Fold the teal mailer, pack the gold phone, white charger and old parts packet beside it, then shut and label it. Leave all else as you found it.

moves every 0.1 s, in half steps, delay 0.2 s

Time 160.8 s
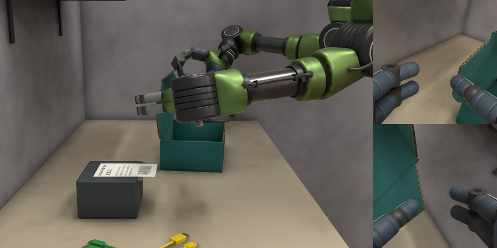C513 R499537585417509446459424550032t500475645i512524647m488524646e609515575 L482545488438522575577500564033t500525645i512475646m488476647e584514462

R500512508463506465500
R500516510463506465500
R498518512461506467500
R496518514461504467500
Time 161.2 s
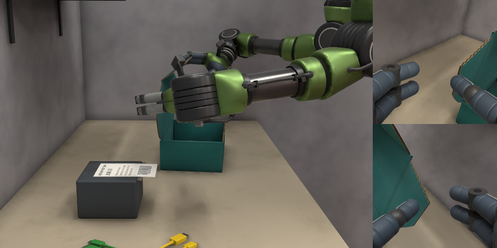C513 R499539586417515447448445566032t500475645i512524647m488524646e607515577 L482545488438522575577500564033t500525645i512475646m488476647e584514462

R494520516461502467500
R488518516463502465500
R482518515463502467500
R478514515467502469500
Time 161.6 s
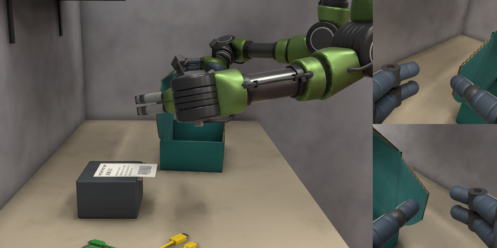C513 R498542589419519445442471576032t500475645i512524647m488524646e602515580 L482545488438522575577500564033t500525645i512475646m488476647e584514462

R478510513471500473500
R484506508479500481500
R492502504488500490500
hold
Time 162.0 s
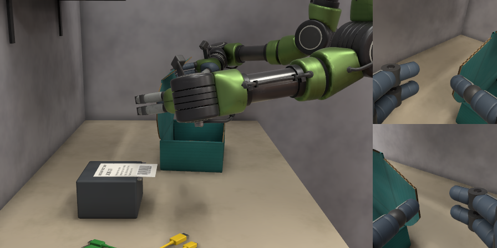C513 R494545591422522442440495580032t500475645i512524647m488524646e595514586 L482545488438522575577500564033t500525645i512475646m488476647e584514462

hold
hold
R505500476500496500500t500501500 L511500524500506502500t500499500i500501500
R507500454500492500500t500503500i500496499m500497500 L521502549500510502500t500496500i500503500m500504500
R506500438500486502500t500502500i500497499m500498500 L522502565500514500500t500498499i500501500m500503499
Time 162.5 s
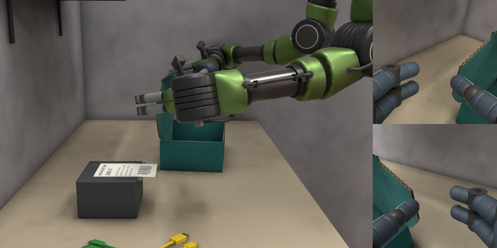C513 R493545591422523441440499580032t500475645i512524647m488524646e593513587 L482545488438522575577500564033t500525645i512475646m488476647e584514462

R502498438502484502500t500505499i500494499m500496499 L516500565500516500500t500495498i500504499m500506498
R498498446502486502500t500504500i500496500m500496500 L510498554500516500500t500496500i500504500m500505500
R497498458500488500500i500496500m500496500 L507498542500512500500t500497501
R497498470t500503501i500496501m500497501 L505498528500508500500i500503501m500503501
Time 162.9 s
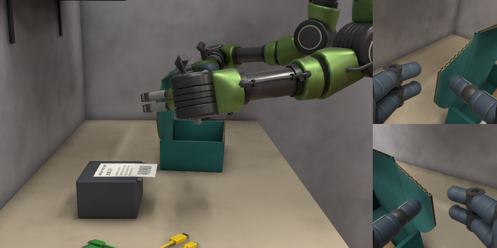C513 R494545583426522437435499576027t500477645i512521646m488522646e594513585 L485545497443522579581500559027t500522644i512477646m488479646e585514463

R499498482t500504500i500496500m500496500 L504498516500506500500t500497501i500504501m500504501
R502498490500498500500t500504500i500496500m500496500 L504498508t500496500i500504500m500505500
Rt500505500i500495500m500495500 Lt500495500i500505500m500506500
Rt500504500i500495500m500495500 Lt500495500i500506500m500506500
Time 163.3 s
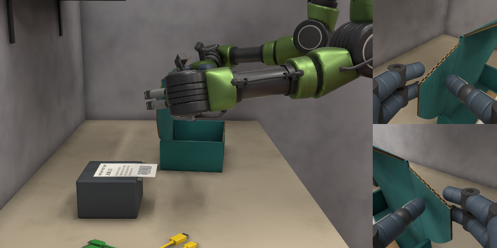C513 R493545578429522433431499573018t500482645i512516647m488518647e593513585 L486545503447522582584500554020t500519645i512481647m488483647e583514463

Rt500504500i500495500m500495500 Lt500495500m500506500
R508498498502502498500t500505500i500495500m500495500 L508500500498496500500t500495500i500505500m500506499
R514498496502508496500i500495500m500499500 L514498500496490498500t500495500i500506500m500501499
R522498491504518494500t500499500i500495500 L524498503494482496500t500501500i500506500
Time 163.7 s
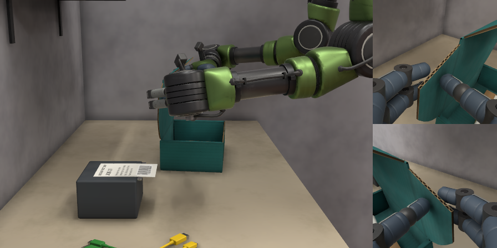C513 R493545577429523433431499572008t500487645i512511647m488513647e593513584 L486545503448522582585500553008t500513646i512487647m488489647e583514463

R530498485504528494500t500502499i500498499m500496498 L532498507492474494500t500501500i500506500
R535498479506536492500t500506497i500496498m500492497 L538498511492466494500t500496499i500502499m500506498
R535496473506542490500t500510496i500495497m500489496 L539496517492462494500t500491497i500503497m500509497
R531496467504546490500t500510496i500494497m500488495 L539496523492460492500t500488495i500505496m500513495
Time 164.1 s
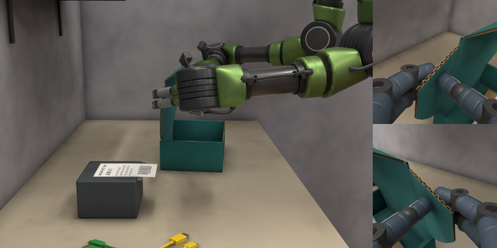C513 R496545576425526439437499578005t500488645i512507647m488513647e600514581 L488545504442526577580500560005t500512646i512493647m488487647e590515465

R527496463504546490500t500507497m500487495 L535496529492458492500i500508496m500514495
R523496461504546488500t500504498i500492496 L531496533492458490500t500494497i500510496m500515494
R519496459502546488500i500490496m500487495 L527496537494460490500t500497499
R513496458502544490500t500502499i500490495m500489496 L521498537494462490500i500511495m500513495
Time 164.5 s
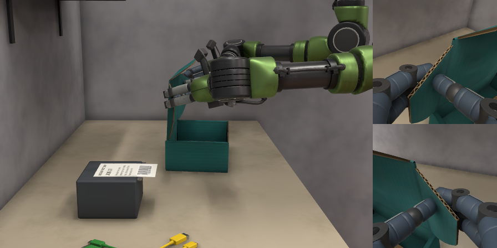C513 R500545572414532459457499590000t500494643i512508647m488513647e616514572 L494545506428532562565501576000t500505643i512491646m488487648e607514467

R507498462502540492500m500492497 L515498536496466492500i500512495m500510496
R505498470500530494500 L509498528498474494500
R503498478500520496500t500506498m500496498 L507498522498482496500t500493497i500510496m500507497
R510504486500512500500 L512504514500490500500i500509497
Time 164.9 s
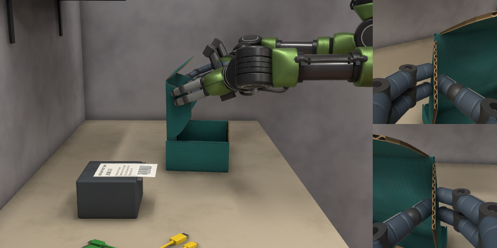C513 R502545567410538482480500598000t500492643i512508646m488508645e631512569 L497545511419538544547500588000t500507644i512491646m488492646e619512464

R518510491500506504500 L520510509502496504500
R530518491500502508500 L530518503504500508500
R538526491500500512500 L538528499506502512500
R542536491498498514500i500490497 L542538499506502514500
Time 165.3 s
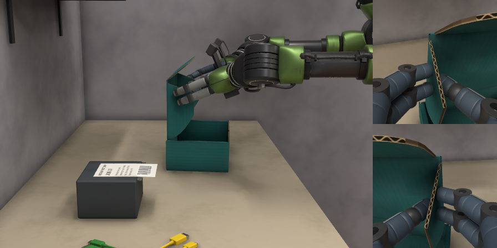C513 R503545565408539491490500599000t500492644i512509646m488508645e636510570 L498545513415539536540500592000t500508645i512491646m488492646e622511462

R542546493498498516500 L544546499506502514500
R540554493498498516500 L542554499506502514500
R538560493500498516500 L540562499506502514500
R534562493500498516500 L534564499506500514500
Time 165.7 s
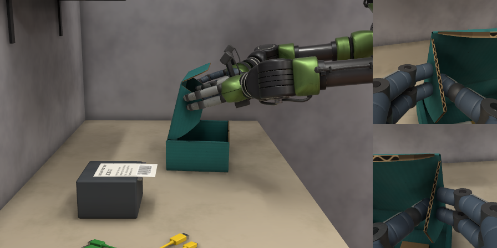C513 R510549564406532491490500600000t500492644i512509646m488507645e641508568 L505549512413531538540500592000t500508645i512491646m488492646e628510461

R528562495500498516500 L528564499506500514500i500511496
R524556495500498514500 L524560501506500512500
R518550495500500512500i500489495m500497499 L518552501506502510500
R512538496500500508500 L512540500504502508500
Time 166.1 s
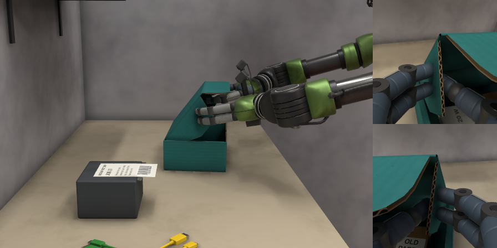C513 R516558563403523490490500599000t500492644i512510646m488507645e643508567 L511557512410522538540501592000t500508645i512491646m488492646e630509460

R506526496500498506500 L506530502i500509497
hold
hold
R498504496
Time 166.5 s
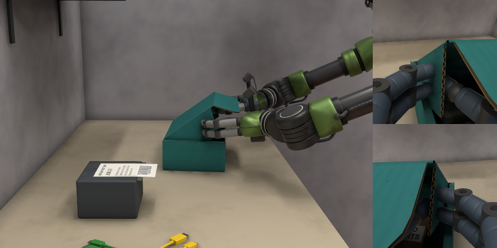C513 R519564563402517490490500600000t500492644i512510646m488507645e641508567 L513564512409516539540500592000t500508645i512492646m488492646e629509460

hold
hold
R498502498i500490497m500498499
R502500500t500503499i500495499m500499500 Lt500486493i500515494m500512495
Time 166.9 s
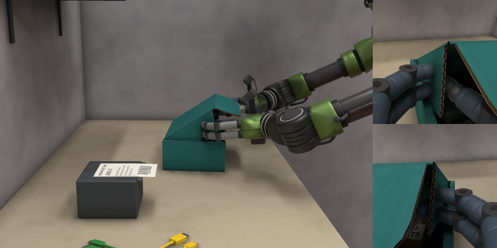C513 R519565563402516490490500599000t500492644i512510645m488507645e641508567 L513564512409516539540501592000t500508645i512492646m488492646e628509460

R506498502502500498500t500499500i500500501m500501500 Lt500479488i500520490m500517491
R510498502502502496500t500498500i500501500m500502500 Lm500518491
R516496500502502494500t500497500i500503500m500503500 Lt500479488
R528496497500506490500t500496500i500503499m500503500 Lm500516492
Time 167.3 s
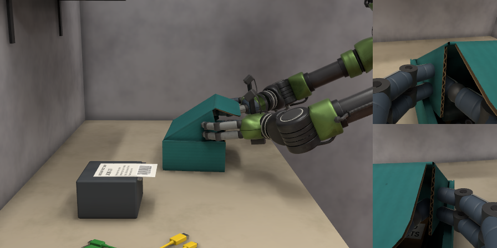C513 R519565563402516490490500599001t500491644i512511646m488508646e641508566 L513565512409516539540500592000t500508645i512493645m488493646e628509460

R542496495500510486500t500492500i500507499m500507499
R556492494501514480500t500492501i500508500m500508500
R566490496503514478500i500506500
R572494492513506482500t500489501i500510501m500511501
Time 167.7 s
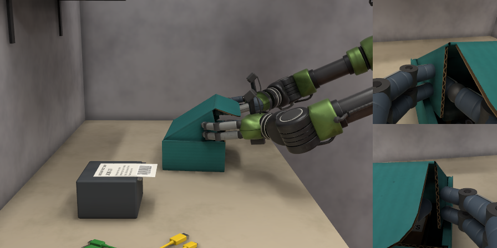C513 R523564563403521493493500600011t500487644i512515646m488514646e646506565 L513565512409516539540500592000t500508644i512493645m488493646e628509460

R576502486522494487500i500507500m500508500
R575508478530482493500i500505500m500506500
R571506470534472497500
R563498466536466501500
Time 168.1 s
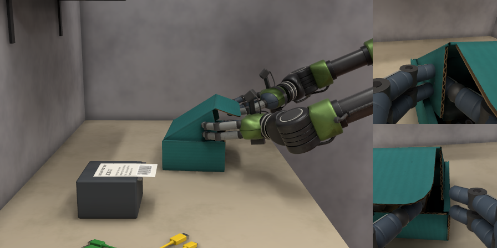C513 R534564562405531498496495600032t500476646i512525647m488524646e658500565 L513565512409516539540500592000t500508644i512493645m488493646e628509460

R551486462536462503500
R539472461534460505500
R527462463532460507500
R515452464530458507500
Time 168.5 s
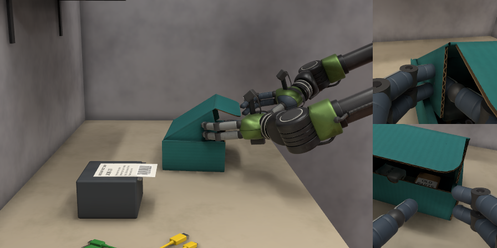C513 R545564557406533489480475595036t500473646i512526646m488526646e664495562 L513565512409516539540500592000t500508644i512493645m488493646e628509460

R505448466530458507500
R493446468530458507500
R483444469530458509500
R469446471528458509500
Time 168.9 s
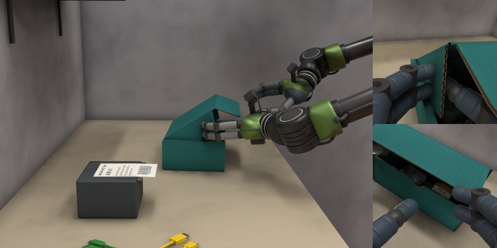C513 R548557550409533474461459582037t500473646i512527646m488526646e667493562 L513565512409516539540500592000t500508644i512493645m488493646e628509460

R461448473528458509500
R451454472528458509500
R445458474530458511500
R441462474530458511500
